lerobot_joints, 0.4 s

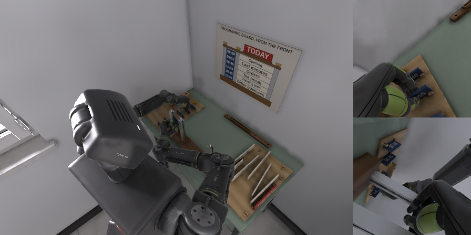R joints 57 -10 -108 89 -27 -77 14, 433 212 151, 98 -13 -16, 14 99 0, 0, tips 15 37 124, 16 56 126, 6 44 74, -10 40 66, -22 39 60. L joints 45 37 -43 60 55 -43 -5, 641 321 32, 9 -2 -100, -97 23 -9, 1, tips 15 -39 124, 24 -55 125, 6 -55 126, -9 -40 59, -21 -40 53. Torso joints 426. Base. Camera -25 -291 939, 46 50 -73, 63 -76 -12
{"right_j1.pos": 57.2, "right_j2.pos": -9.9, "right_j3.pos": -107.8, "right_j4.pos": 89.1, "right_j5.pos": -27.5, "right_j6.pos": -76.6, "right_j7.pos": 14.4, "right_grip.pos": 0, "right_thumb_x.pos": 15.3, "right_thumb_y.pos": 37.2, "right_thumb_z.pos": 124.5, "right_index_x.pos": 16.3, "right_index_y.pos": 56.2, "right_index_z.pos": 125.9, "right_middle_x.pos": 6.3, "right_middle_y.pos": 43.6, "right_middle_z.pos": 74.5, "right_ring_x.pos": -9.7, "right_ring_y.pos": 40.2, "right_ring_z.pos": 66.3, "right_little_x.pos": -21.5, "right_little_y.pos": 39.2, "right_little_z.pos": 59.9, "left_j1.pos": 44.6, "left_j2.pos": 36.6, "left_j3.pos": -42.6, "left_j4.pos": 60.2, "left_j5.pos": 55.3, "left_j6.pos": -42.9, "left_j7.pos": -4.7, "left_grip.pos": 2, "left_thumb_x.pos": 14.9, "left_thumb_y.pos": -38.8, "left_thumb_z.pos": 124.1, "left_index_x.pos": 24.0, "left_index_y.pos": -55.4, "left_index_z.pos": 125.2, "left_middle_x.pos": 5.9, "left_middle_y.pos": -55.0, "left_middle_z.pos": 125.7, "left_ring_x.pos": -9.5, "left_ring_y.pos": -39.9, "left_ring_z.pos": 58.8, "left_little_x.pos": -21.2, "left_little_y.pos": -39.8, "left_little_z.pos": 53.2, "t1.pos": 425.5, "forward.pos": 0.0, "left.pos": 0.0, "turn_left.pos": 0.0}

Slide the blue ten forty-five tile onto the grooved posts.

{"right_j1.pos": 57.1, "right_j2.pos": -9.9, "right_j3.pos": -107.8, "right_j4.pos": 89.0, "right_j5.pos": -27.6, "right_j6.pos": -76.5, "right_j7.pos": 14.4, "right_grip.pos": 1, "right_thumb_x.pos": 15.2, "right_thumb_y.pos": 37.7, "right_thumb_z.pos": 124.4, "right_index_x.pos": 16.2, "right_index_y.pos": 56.5, "right_index_z.pos": 125.8, "right_middle_x.pos": 6.5, "right_middle_y.pos": 43.6, "right_middle_z.pos": 74.7, "right_ring_x.pos": -9.7, "right_ring_y.pos": 39.5, "right_ring_z.pos": 66.3, "right_little_x.pos": -21.4, "right_little_y.pos": 39.3, "right_little_z.pos": 59.9, "left_j1.pos": 46.6, "left_j2.pos": 40.1, "left_j3.pos": -42.4, "left_j4.pos": 68.0, "left_j5.pos": 54.2, "left_j6.pos": -49.3, "left_j7.pos": 0.5, "left_grip.pos": 0, "left_thumb_x.pos": 16.0, "left_thumb_y.pos": -50.2, "left_thumb_z.pos": 120.1, "left_index_x.pos": 22.9, "left_index_y.pos": -50.3, "left_index_z.pos": 123.4, "left_middle_x.pos": 5.4, "left_middle_y.pos": -48.8, "left_middle_z.pos": 123.3, "left_ring_x.pos": -10.0, "left_ring_y.pos": -41.3, "left_ring_z.pos": 56.6, "left_little_x.pos": -21.2, "left_little_y.pos": -41.0, "left_little_z.pos": 51.7, "t1.pos": 426.3, "forward.pos": 0.0, "left.pos": 0.0, "turn_left.pos": 0.0}
